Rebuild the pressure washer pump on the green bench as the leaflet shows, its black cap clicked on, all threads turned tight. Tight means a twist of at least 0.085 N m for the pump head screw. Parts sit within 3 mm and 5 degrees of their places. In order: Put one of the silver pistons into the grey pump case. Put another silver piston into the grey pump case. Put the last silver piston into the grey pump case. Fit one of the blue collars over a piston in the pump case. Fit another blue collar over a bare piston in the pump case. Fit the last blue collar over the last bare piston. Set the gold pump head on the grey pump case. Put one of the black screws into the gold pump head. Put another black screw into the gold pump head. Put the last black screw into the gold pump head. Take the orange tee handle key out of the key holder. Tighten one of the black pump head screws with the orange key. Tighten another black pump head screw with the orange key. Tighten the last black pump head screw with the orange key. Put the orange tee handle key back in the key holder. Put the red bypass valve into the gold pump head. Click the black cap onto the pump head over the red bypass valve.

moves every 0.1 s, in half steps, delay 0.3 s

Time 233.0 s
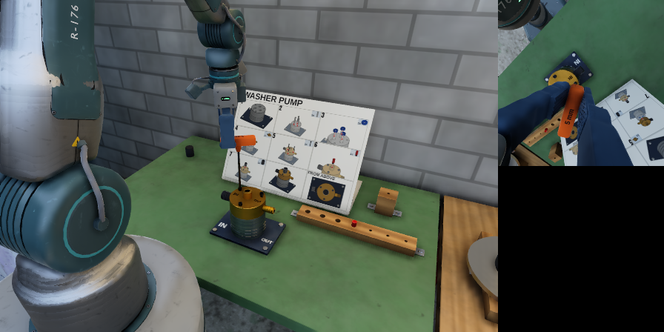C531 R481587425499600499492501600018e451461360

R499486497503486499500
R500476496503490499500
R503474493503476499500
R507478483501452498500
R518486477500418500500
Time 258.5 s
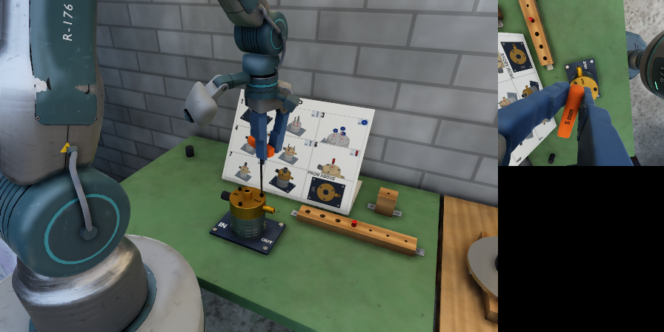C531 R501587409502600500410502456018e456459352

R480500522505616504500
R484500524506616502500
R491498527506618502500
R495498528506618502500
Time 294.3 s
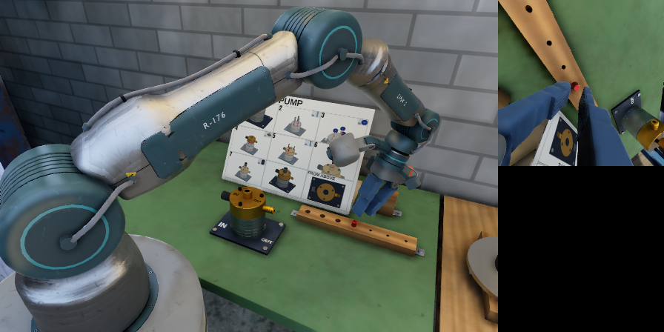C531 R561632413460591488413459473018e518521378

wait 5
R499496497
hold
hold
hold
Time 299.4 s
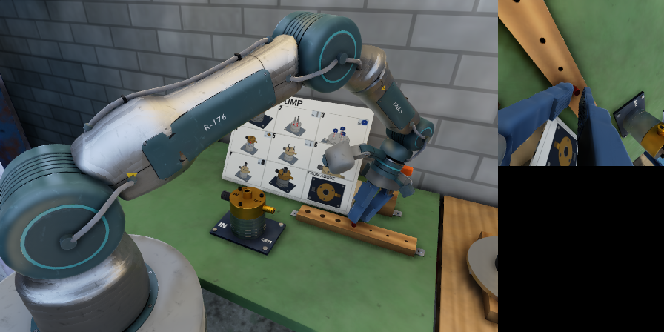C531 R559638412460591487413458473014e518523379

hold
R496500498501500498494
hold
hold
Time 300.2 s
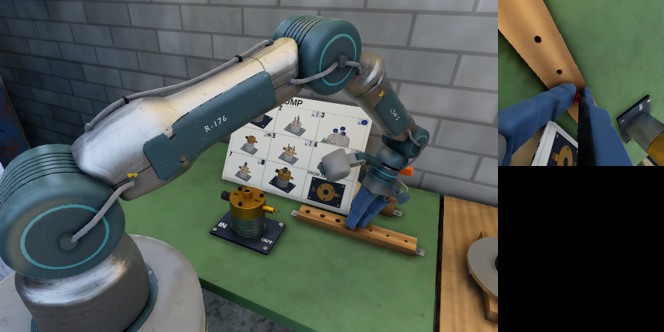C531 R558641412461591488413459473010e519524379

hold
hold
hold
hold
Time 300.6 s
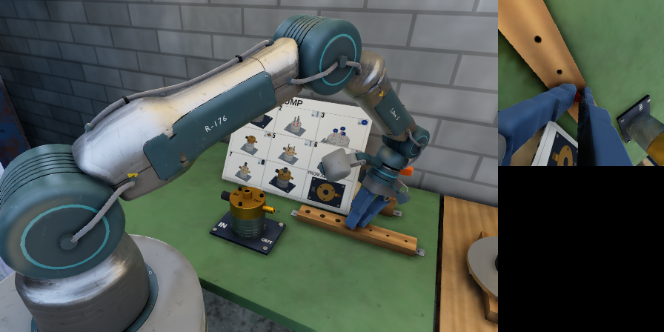C531 R558641412461591488413459473010e519524379

hold
R496490498
R496482498
R496474498
R497466501
R497454501
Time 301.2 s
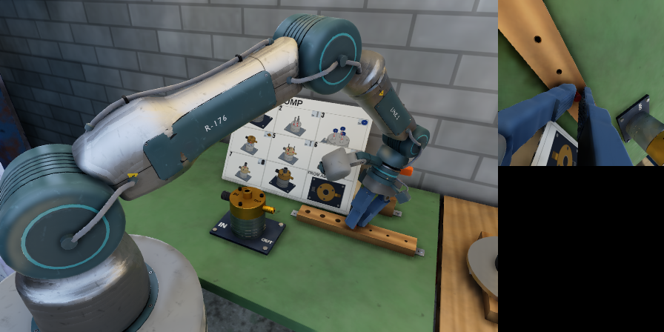C531 R558640412461591488413459473010e519524379

R489444500
R463434500499500502500
R434426503
R407432504
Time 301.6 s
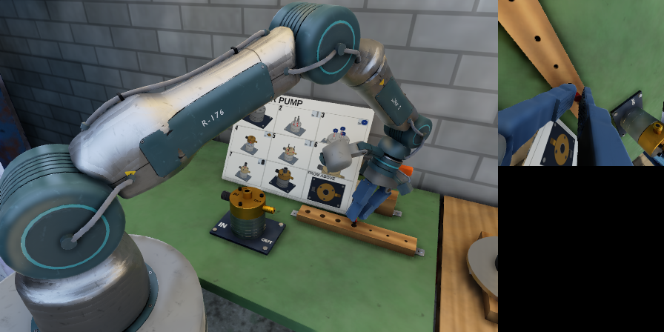C531 R558634412461591488413459473009e517520378

R394442505498500504500
R387452507
R387458507500500504500
R383462505500500504500
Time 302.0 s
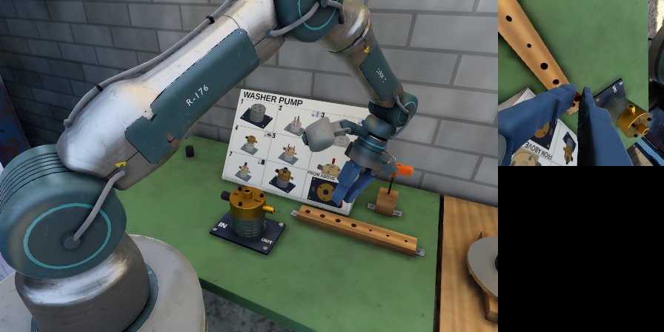C531 R544621412461591487413459473009e509505377

R381464504
R383466505498500504500
R382468507498500504500
R385474506500500504500
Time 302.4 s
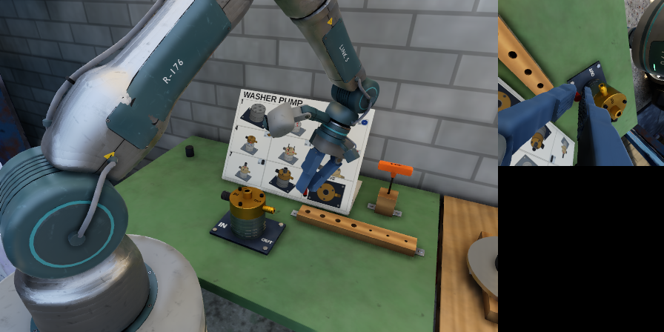C531 R522613414459590487414457473009e497490377

R391478506500500504500
R416490504
R442498504
R471504501
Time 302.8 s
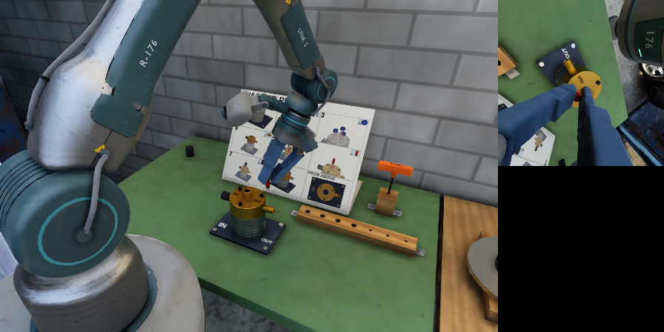C531 R499607415458590487414456473009e483480376

R487500501
hold
hold
hold
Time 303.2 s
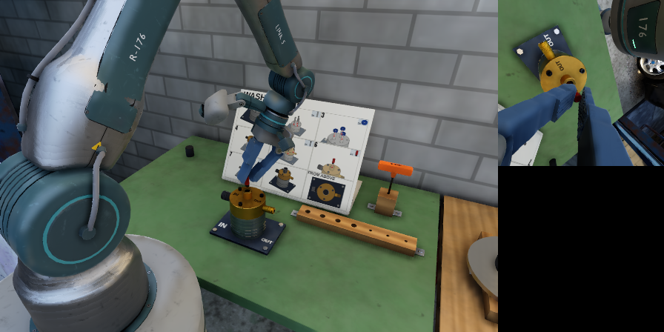C531 R489607416457589486415455473009e477477376

R500502496498500504500
R500506494497500507500
R501512492497500507500
R500516494
R498522495499500502500
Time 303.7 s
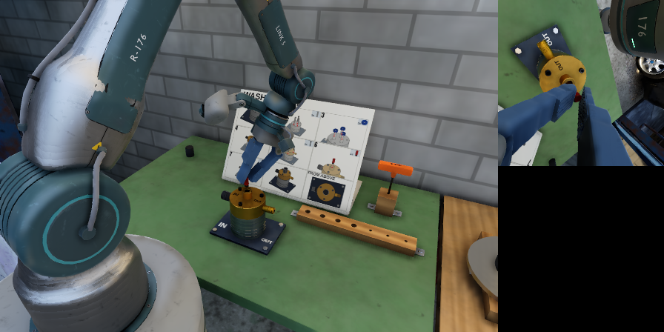C531 R489607415455588486416453473009e478477377

R497526497
R498528499
R497528501
R498516499
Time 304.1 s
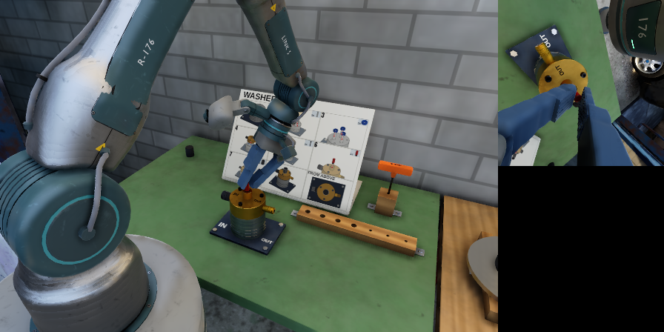C531 R489611415452587485417450474009e481480379

R498518499
hold
hold
R498516499
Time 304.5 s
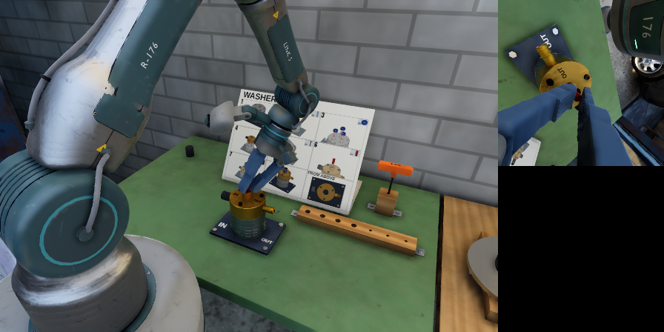C531 R489614415452586485418450474009e482482381

R498512499
R500510500
R501508498
hold
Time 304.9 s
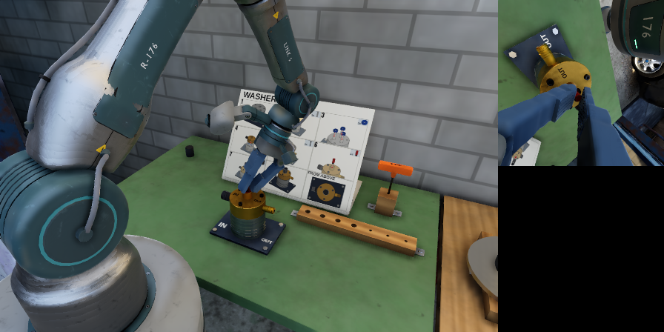C531 R489614415452586484418449474009e483482381

hold
R501504498
R501502498501500498510
R501500498501500498509
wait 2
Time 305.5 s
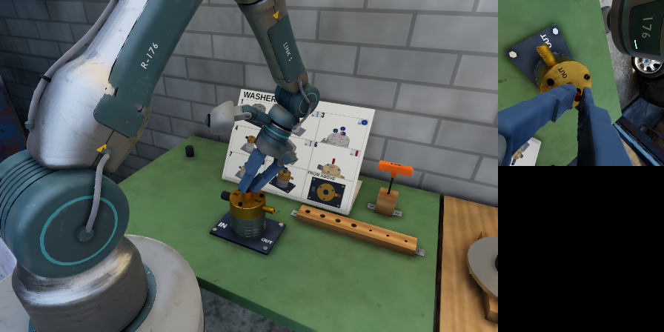C531 R489614415452586485418450474009e483482381

R499500497
R498484499502500496500
R496468498504500491504
R496468498508500475500
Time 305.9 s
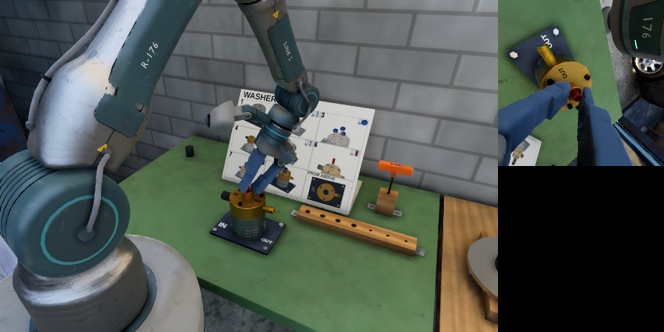C531 R490614415452587485417450474018e482482380

R497482497513500458500
R498492499516500446500
R498492499517500444500
R499492502514500456500
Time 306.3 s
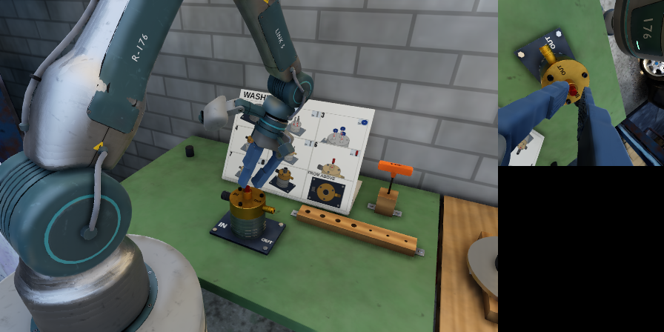C531 R490609415462592488412460472022e478477377

R499494502510500472500
R502496501506500485500
R501498498503500493500
hold
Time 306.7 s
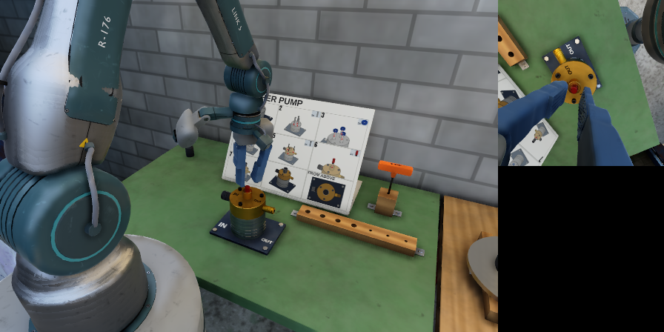C531 R489608415495600498405495470022e463467369

hold
hold
hold
hold
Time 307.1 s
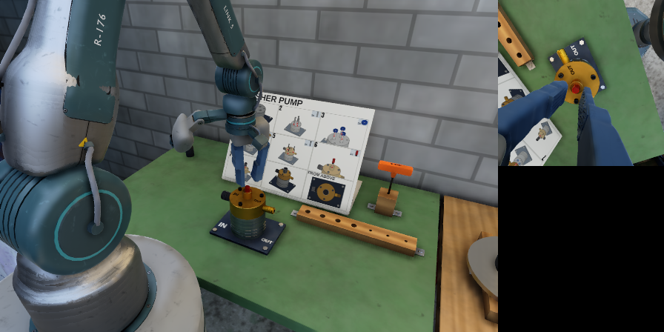C531 R490608415500600500405500470022e461466367

R501498498
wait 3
R491494511500498500500
R481490529500496500520
R465496557500492500500
R453504576500488500500
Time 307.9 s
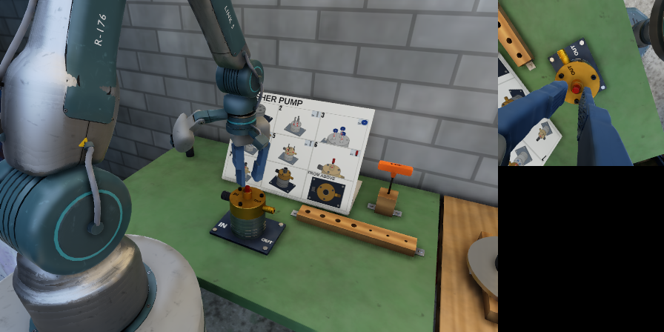C531 R490608415500600500405500470022e461466367

R447510591500486500500
R445512596502482501500
R445514596502480501500
R445516594502478501500
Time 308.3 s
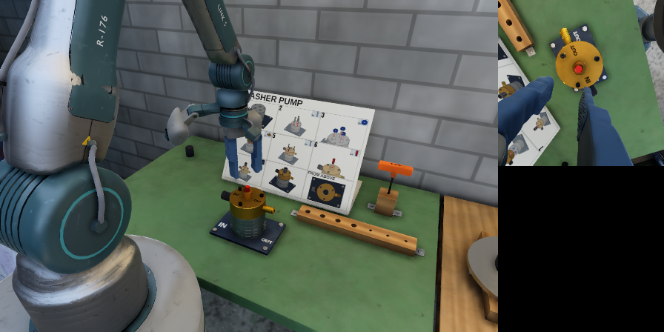C531 R484608425500600499406500465042e459468373

R445516594502476501500
R445516594502474501500
R445516594502474501500
R445516594502472501500
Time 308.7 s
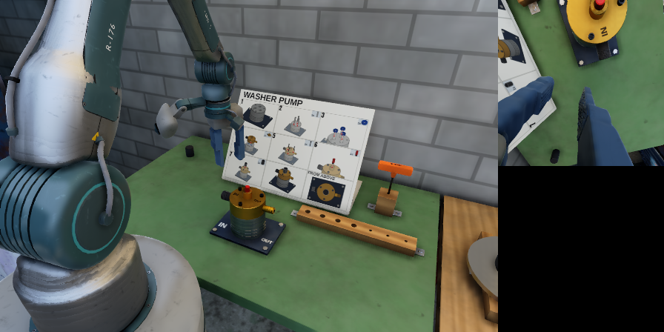C531 R474611444500600499411500454042e455474385

R445516594502472501500
R447518595502472501500
R447520595502472501500
R448520593502474501500
